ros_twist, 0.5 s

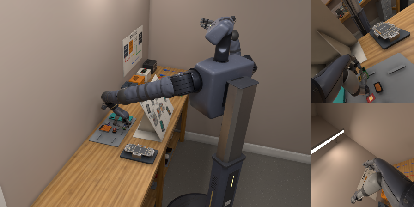R 527 -295 632, 63 77 11, 77 -64 5, 96, tips 15 -12 123, 21 106 124, 4 106 125, -13 107 122, -28 104 102. L 490 330 41, -10 5 -99, 73 69 -3, 21, tips 17 -21 107, 17 -71 108, 6 -44 66, -10 -42 59, -22 -41 53. Base. Camera -920 1058 1135, 71 -49 -50, -55 -83 4

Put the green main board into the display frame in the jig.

right_twist: {linear: {x: 0.000, y: 0.000, z: 0.000}, angular: {x: 0.00, y: 0.00, z: 0.00}}
right_gripper: {position: 0.096}
right_thumb: {thumb_x: 0.000, thumb_y: 0.000, thumb_z: 0.000}
right_index: {index_x: 0.000, index_y: 0.000, index_z: 0.000}
right_middle: {middle_x: 0.000, middle_y: 0.000, middle_z: 0.000}
right_ring: {ring_x: 0.000, ring_y: 0.000, ring_z: 0.000}
right_little: {little_x: 0.000, little_y: 0.000, little_z: 0.000}
left_twist: {linear: {x: -0.075, y: 0.013, z: 0.039}, angular: {x: -0.21, y: -0.14, z: -0.62}}
left_gripper: {position: 0.019}
left_thumb: {thumb_x: 0.000, thumb_y: 0.000, thumb_z: 0.000}
left_index: {index_x: 0.000, index_y: 0.000, index_z: 0.000}
left_middle: {middle_x: 0.000, middle_y: 0.000, middle_z: 0.000}
left_ring: {ring_x: -0.001, ring_y: -0.001, ring_z: 0.002}
left_little: {little_x: 0.000, little_y: 0.000, little_z: 0.000}
cmd_vel: {linear: {x: 0.000, y: 0.000}, angular: {z: 0.000}}
